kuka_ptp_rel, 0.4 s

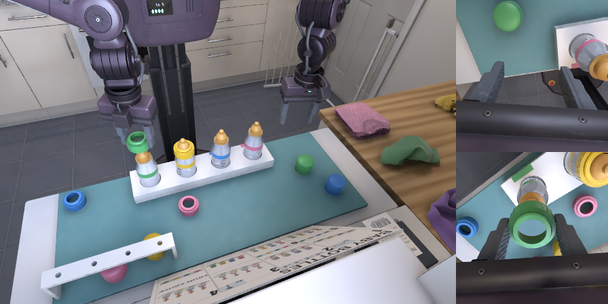R joints 119 42 -121 123 -70 11 -165, 399 -165 202, 0 0 -100, 47 88 0, 53. L joints 120 54 -129 116 -70 10 -47, 429 256 184, 0 0 -100, -26 -97 0, 66. Torso joints 774. Base. Camera 905 -138 670, -63 26 -73, 35 94 3

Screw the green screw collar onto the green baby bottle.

R: PTP_REL {A1 -0.76, A2 -0.17, A3 -0.29, A4 -0.07, A5 0.47, A6 -0.84, A7 0.08}
R: GRIP(43.0)
